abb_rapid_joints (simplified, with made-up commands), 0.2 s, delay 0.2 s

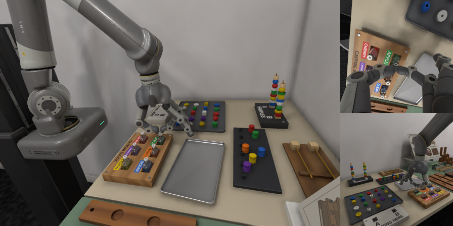R joints -36 4 -37 130 -10 53 -29, 445 0 67, 3 0 -100, 98 20 3, 0, tips 0 -14 157, 30 100 173, 0 10 160, -30 100 174. Torso joints 609. Base. Camera 606 -521 391, -20 88 -43, 98 17 -11
MoveAbsJ [-35.7,4.1,-36.9,129.7,-10.2,53.0,-29.5], v10, fine, tool0;
g_MoveTo 0.3;
Set_thumb [0.0,-13.9,157.5];
Set_index [30.3,100.0,173.4];
Set_middle [0.0,9.7,159.7];
Set_ring [-30.3,100.4,173.9];
Set_torso [609.3];
Set_base [0.0,0.0,0.0];

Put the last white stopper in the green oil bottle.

MoveAbsJ [-35.4,5.0,-36.7,130.3,-8.9,51.4,-29.8], v20, fine, tool0;
Set_thumb [0.0,-11.0,155.6];
Set_index [30.3,100.6,173.6];
Set_middle [0.0,5.7,157.7];
Set_ring [-30.3,100.0,174.2];
Set_base [-0.1,0.0,0.0];
